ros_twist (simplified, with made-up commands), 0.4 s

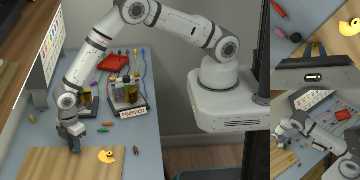R 623 210 23, -1 0 -100, -73 68 0, 25. Base. Camera 374 1312 924, 1 -85 -52, -100 3 -6

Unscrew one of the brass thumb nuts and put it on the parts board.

twist: {linear: {x: -0.002, y: 0.000, z: 0.000}, angular: {x: 0.00, y: 0.00, z: 0.00}}
gripper: {position: 0.038}
cmd_vel: {linear: {x: 0.000, y: 0.000}, angular: {z: 0.000}}
